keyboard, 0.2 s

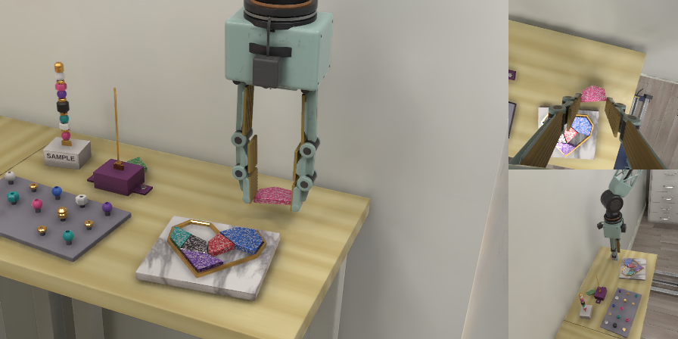R 43 494 874, 1 100 0, 95 -1 -30, 55. Camera 560, 1 47 88, 100 -3 0

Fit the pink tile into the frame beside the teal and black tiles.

> a43 f1 s21 e13 x10
